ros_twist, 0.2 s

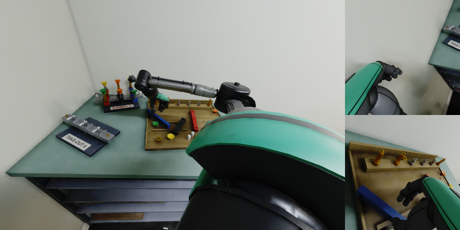R 449 -478 943, 0 0 -100, -6 -100 0, 30, tips 15 25 124, 24 69 125, 6 69 125, -10 40 66, -21 39 59. L 391 129 1192, 0 0 -100, -100 0 0, 96, tips 15 12 123, 21 -106 124, 4 -106 125, -13 -107 122, -28 -104 102. Base. Head -55 31. Camera 111 -74 1303, 41 -70 -58, -81 -57 11

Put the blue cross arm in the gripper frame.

right_twist: {linear: {x: -0.003, y: -0.002, z: -0.038}, angular: {x: 0.00, y: -0.01, z: -0.40}}
right_gripper: {position: 0.030}
right_thumb: {thumb_x: 0.000, thumb_y: 0.000, thumb_z: 0.000}
right_index: {index_x: 0.000, index_y: 0.000, index_z: 0.000}
right_middle: {middle_x: 0.000, middle_y: 0.000, middle_z: 0.000}
right_ring: {ring_x: 0.000, ring_y: 0.000, ring_z: 0.000}
right_little: {little_x: 0.000, little_y: 0.000, little_z: 0.000}
left_twist: {linear: {x: 0.000, y: 0.000, z: 0.000}, angular: {x: 0.00, y: 0.00, z: 0.00}}
left_gripper: {position: 0.096}
left_thumb: {thumb_x: 0.000, thumb_y: 0.000, thumb_z: 0.000}
left_index: {index_x: 0.000, index_y: 0.000, index_z: 0.000}
left_middle: {middle_x: 0.000, middle_y: 0.000, middle_z: 0.000}
left_ring: {ring_x: 0.000, ring_y: 0.000, ring_z: 0.000}
left_little: {little_x: 0.000, little_y: 0.000, little_z: 0.000}
cmd_vel: {linear: {x: 0.000, y: 0.000}, angular: {z: 0.00}}
head: {pan: 0.00, tilt: 0.00}
